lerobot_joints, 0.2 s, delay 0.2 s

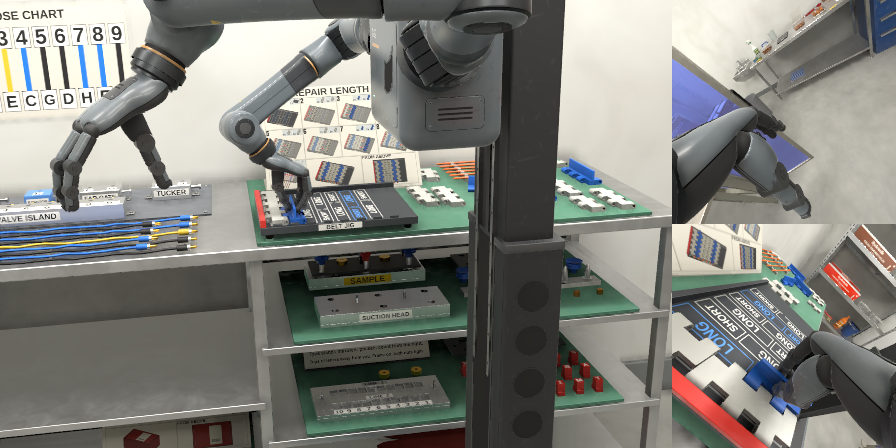R joints 4 87 -37 104 -94 97 10, 261 -409 72, -3 2 -100, -99 -12 3, 3, tips 17 36 124, 24 57 125, 6 55 125, -13 52 122. L joints 64 107 -60 105 -98 61 -135, 542 404 352, 0 0 -100, -92 -39 0, 96, tips 17 13 122, 29 -106 123, 6 -107 125, -18 -107 121. Torso joints 768. Base. Camera 412 1363 598, -13 -94 -31, -99 15 -3
{"right_j1.pos": 3.8, "right_j2.pos": 86.5, "right_j3.pos": -36.9, "right_j4.pos": 103.5, "right_j5.pos": -93.9, "right_j6.pos": 96.6, "right_j7.pos": 10.1, "right_grip.pos": 4, "right_thumb_x.pos": 17.2, "right_thumb_y.pos": 36.0, "right_thumb_z.pos": 123.5, "right_index_x.pos": 24.3, "right_index_y.pos": 56.8, "right_index_z.pos": 125.4, "right_middle_x.pos": 5.6, "right_middle_y.pos": 54.9, "right_middle_z.pos": 124.7, "right_ring_x.pos": -13.0, "right_ring_y.pos": 52.2, "right_ring_z.pos": 121.6, "left_j1.pos": 63.7, "left_j2.pos": 107.3, "left_j3.pos": -60.0, "left_j4.pos": 105.1, "left_j5.pos": -97.7, "left_j6.pos": 60.8, "left_j7.pos": -134.8, "left_grip.pos": 100, "left_thumb_x.pos": 16.9, "left_thumb_y.pos": 12.6, "left_thumb_z.pos": 122.0, "left_index_x.pos": 29.1, "left_index_y.pos": -106.0, "left_index_z.pos": 123.5, "left_middle_x.pos": 5.6, "left_middle_y.pos": -106.9, "left_middle_z.pos": 124.6, "left_ring_x.pos": -18.0, "left_ring_y.pos": -107.0, "left_ring_z.pos": 121.0, "t1.pos": 767.6, "forward.pos": 0.0, "left.pos": 0.0, "turn_left.pos": 0.0}

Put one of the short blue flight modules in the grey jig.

{"right_j1.pos": 3.8, "right_j2.pos": 86.5, "right_j3.pos": -36.9, "right_j4.pos": 103.5, "right_j5.pos": -94.0, "right_j6.pos": 96.5, "right_j7.pos": 10.1, "right_grip.pos": 19, "right_thumb_x.pos": 17.1, "right_thumb_y.pos": 28.0, "right_thumb_z.pos": 123.5, "right_index_x.pos": 25.5, "right_index_y.pos": 66.0, "right_index_z.pos": 125.4, "right_middle_x.pos": 5.6, "right_middle_y.pos": 64.5, "right_middle_z.pos": 124.6, "right_ring_x.pos": -14.1, "right_ring_y.pos": 62.8, "right_ring_z.pos": 121.2, "left_j1.pos": 63.7, "left_j2.pos": 107.3, "left_j3.pos": -60.0, "left_j4.pos": 105.1, "left_j5.pos": -97.6, "left_j6.pos": 60.8, "left_j7.pos": -134.9, "left_grip.pos": 100, "left_thumb_x.pos": 16.8, "left_thumb_y.pos": 12.6, "left_thumb_z.pos": 122.0, "left_index_x.pos": 29.1, "left_index_y.pos": -106.0, "left_index_z.pos": 123.5, "left_middle_x.pos": 5.6, "left_middle_y.pos": -106.9, "left_middle_z.pos": 124.6, "left_ring_x.pos": -18.0, "left_ring_y.pos": -107.0, "left_ring_z.pos": 121.0, "t1.pos": 767.5, "forward.pos": -0.1, "left.pos": 0.0, "turn_left.pos": 0.0}
